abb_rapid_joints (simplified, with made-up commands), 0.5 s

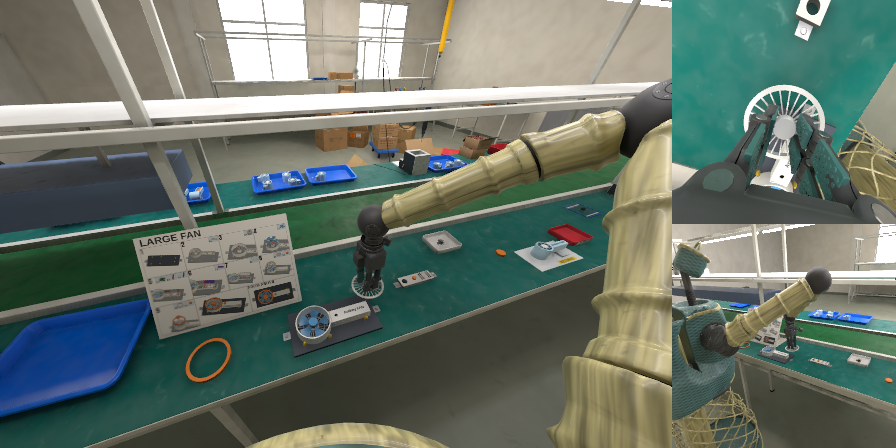R joints 133 41 36 127 -76 -56 -37, 585 -200 98, 0 -1 -100, -97 -23 0, 26. Torso joints 543. Head -10 36. Camera 137 -16 658, 80 -14 -58, -18 -98 0
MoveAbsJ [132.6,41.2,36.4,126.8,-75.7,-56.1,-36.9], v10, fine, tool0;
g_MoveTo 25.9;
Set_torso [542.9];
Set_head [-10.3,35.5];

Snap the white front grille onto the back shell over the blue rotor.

MoveAbsJ [130.1,29.6,43.1,130.0,-74.4,-51.6,-23.7], v300, fine, tool0;
g_MoveTo 18.3;
Set_head [-10.2,35.5];
